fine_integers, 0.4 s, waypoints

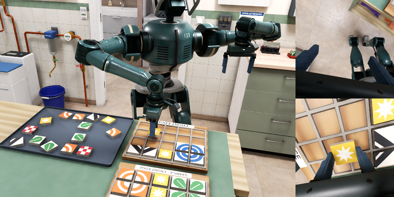R 450 -195 63, 0 -1 -100, 88 -47 0, 47. L 320 241 245, 0 1 -100, -22 -98 -1, 110. Base. Camera 1247 -456 640, -85 25 -46, 26 96 3
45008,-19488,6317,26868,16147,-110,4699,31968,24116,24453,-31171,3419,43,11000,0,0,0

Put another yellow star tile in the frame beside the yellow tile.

50838,-15674,6134,26783,16244,81,3799,31940,24137,24457,-31181,3420,52,11000,-22,-10,-1
